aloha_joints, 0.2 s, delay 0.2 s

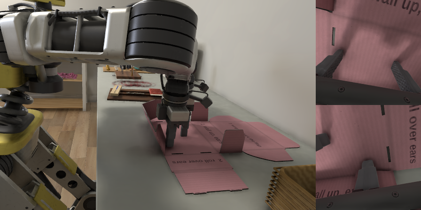R joints 98 42 -111 115 -89 68 -110, 384 -132 799, 0 10 -100, 3 -99 -10, 0. L joints 88 11 -99 84 -91 80 -105, 446 -7 795, 1 0 -100, 3 -100 0, 100. Torso joints 310. Base. Camera 215 -724 1098, 20 93 -30, 98 -18 8
[1.542, 0.190, -1.734, 1.467, -1.586, 1.398, -1.826, 0.91, 1.708, 0.734, -1.935, 2.007, -1.557, 1.192, -1.928, 0.00, 0.310, 0.000, 0.000, 0.000]

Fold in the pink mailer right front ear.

[1.513, 0.194, -1.753, 1.459, -1.603, 1.371, -1.834, 0.91, 1.806, 0.806, -1.919, 1.962, -1.484, 1.346, -1.967, 0.00, 0.308, 0.000, 0.000, 0.000]
